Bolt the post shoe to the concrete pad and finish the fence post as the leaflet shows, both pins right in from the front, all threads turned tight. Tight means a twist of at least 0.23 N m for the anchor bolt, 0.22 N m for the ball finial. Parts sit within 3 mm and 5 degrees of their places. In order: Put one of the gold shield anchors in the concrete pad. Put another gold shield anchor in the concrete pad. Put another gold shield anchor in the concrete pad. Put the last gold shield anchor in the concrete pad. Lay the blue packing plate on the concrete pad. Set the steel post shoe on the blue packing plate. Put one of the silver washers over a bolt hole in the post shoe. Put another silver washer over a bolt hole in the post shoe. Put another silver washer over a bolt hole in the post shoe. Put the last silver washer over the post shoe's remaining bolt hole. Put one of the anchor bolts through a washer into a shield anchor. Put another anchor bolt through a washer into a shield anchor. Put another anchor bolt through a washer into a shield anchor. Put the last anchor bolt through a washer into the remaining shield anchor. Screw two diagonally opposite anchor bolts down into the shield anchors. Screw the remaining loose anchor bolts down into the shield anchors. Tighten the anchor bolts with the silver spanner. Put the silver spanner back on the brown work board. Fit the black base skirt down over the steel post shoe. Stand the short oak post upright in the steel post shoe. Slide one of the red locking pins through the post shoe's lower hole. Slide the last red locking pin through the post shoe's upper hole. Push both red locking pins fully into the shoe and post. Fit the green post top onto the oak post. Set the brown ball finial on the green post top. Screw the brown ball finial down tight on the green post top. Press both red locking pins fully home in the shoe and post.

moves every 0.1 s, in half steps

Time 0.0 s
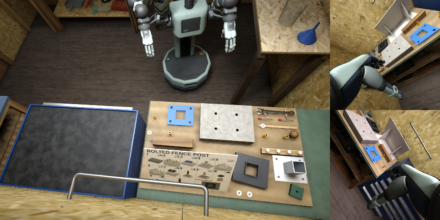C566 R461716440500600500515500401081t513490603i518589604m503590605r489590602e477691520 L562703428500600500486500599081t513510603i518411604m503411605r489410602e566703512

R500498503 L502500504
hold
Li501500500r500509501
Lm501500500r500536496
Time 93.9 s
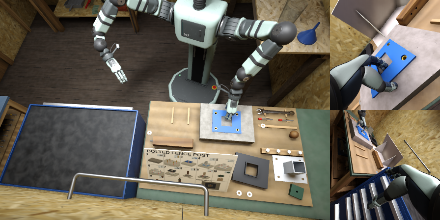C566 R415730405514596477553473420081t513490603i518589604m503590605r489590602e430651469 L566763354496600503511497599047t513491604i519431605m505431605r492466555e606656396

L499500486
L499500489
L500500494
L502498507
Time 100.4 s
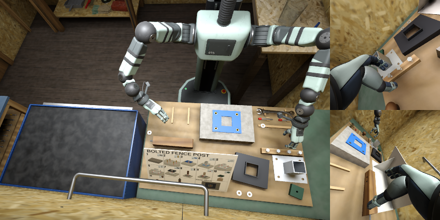C566 R474730340520597484577474442081t513490603i518589604m503590605r489590602e466651406 L636751308497600501496499600047t513490605i519431605m505431605r492466555e649656387

R492500506 B505508513
hold
hold
hold
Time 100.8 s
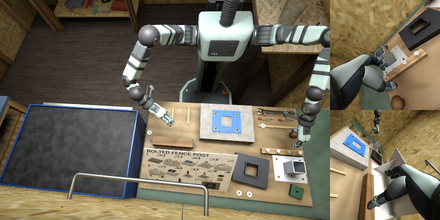C566 R477730338521596484578473444081t513490603i518589604m503590605r489590602e469652402 L640749309497600501493499600047t513490605i519431605m505431605r492466555e652656388

hold
hold
hold
hold
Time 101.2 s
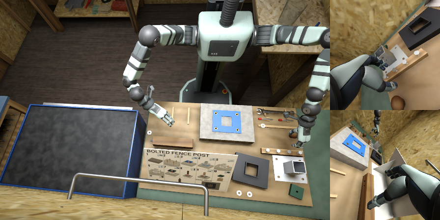C566 R478730337521596484578473444081t513490603i518589604m503590605r489590602e469652402 L641750309497600501493499600047t513490605i519431605m505431605r492466555e652657387

hold
hold
hold
Lt500502500i500498500m500499500
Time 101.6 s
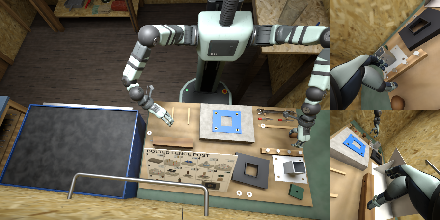C566 R478730337521596484578473444081t513490603i518589604m503590605r489590602e469652402 L640750309497600501493499600047t513490605i519431605m505431605r492466555e652657387

Lt500508501i500491501m500494501r500502510
Lt500515500i499487500m499487501r499496529
Lt500517498i498484498m498483500r497468544
Lt500512498m498486499r498445534
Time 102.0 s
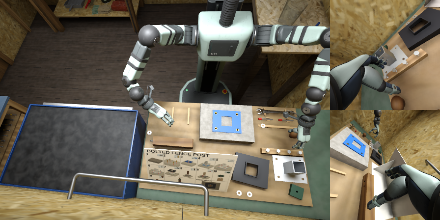C566 R478730337521596484578473444081t513490603i518589604m503590605r489590602e469652402 L640750309497600501493499600073t513504605i519417606m504419606r491460587e652657387

Li499494499r499451515
Lr499476501
Lt500501500r500490498
hold
